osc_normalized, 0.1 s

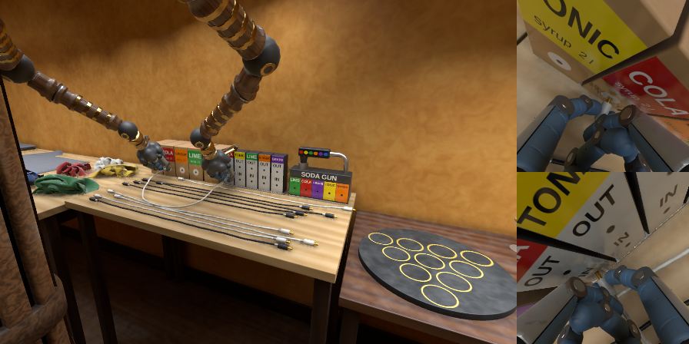R 785 13 45, 63 0 -78, -78 0 -63, 0, tips 0 22 143, 15 3 178, 0 -24 106, -14 2 178. L 781 384 51, 62 -8 -78, 77 -9 63, 0, tips 0 -21 146, 12 -4 176, 0 23 109, -17 -1 178. Base. Camera -224 -607 429, 88 39 -29, 41 -91 1

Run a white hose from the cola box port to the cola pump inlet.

[0.000, 0.000, 0.000, 0.000, 0.000, 0.000, 1.00, 0.000, 0.000, 0.000, 0.000, 0.000, 0.000, 0.000, 0.000, 0.000, 0.000, 0.000, 0.000, 0.000, 0.000, 0.000, 0.000, 0.000, 0.000, 1.00, 0.000, 0.000, 0.000, 0.000, 0.000, 0.000, 0.000, 0.000, 0.000, 0.000, 0.000, 0.000, -0.002, 0.000, 0.000]
